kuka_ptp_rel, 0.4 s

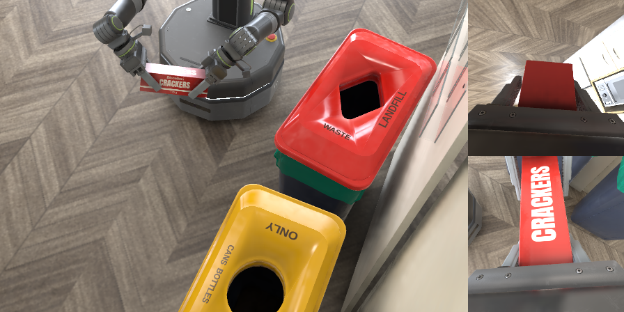R joints 36 -11 74 33 -98 77, 564 45 605, -3 63 -77, 83 45 34, 59. L joints 5 5 109 37 -74 115, 521 142 580, 55 -53 -64, 83 45 34, 80. Torso joints 462. Camera 1461 661 1867, -50 -20 -84, -40 91 2

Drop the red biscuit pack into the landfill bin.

R: GRIP(55.4)
L: PTP_REL {A1 0.02, A2 0.00, A3 0.00, A4 0.04, A5 -0.07, A6 0.11}
L: GRIP(72.0)
